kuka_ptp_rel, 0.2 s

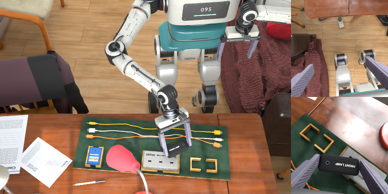R joints 79 35 -79 78 70 -67 23, 663 -181 855, 44 15 -88, 34 -94 1, 99. L joints 105 38 -78 128 -67 99 -87, 300 120 986, 0 0 -100, 0 -100 0, 128. Torso joints 294. Base. Camera 1251 -366 2113, -56 5 -83, 9 100 0

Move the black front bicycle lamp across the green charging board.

R: PTP_REL {A1 0.12, A2 -8.63, A3 -1.47, A4 -3.49, A5 -9.81, A6 -1.27, A7 18.16}
R: GRIP(89.4)
